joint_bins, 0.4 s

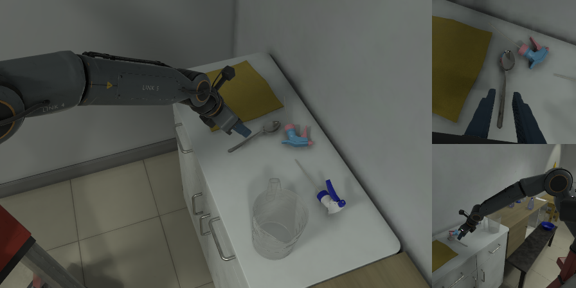R joints -69 29 97 -19 22 27, 365 694 76, 31 47 -83, 85 -53 2, 30. Torso joints 548. Camera 594 41 869, -27 56 -78, 90 43 0

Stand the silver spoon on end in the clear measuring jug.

128 129 128 125 126 131 61 128
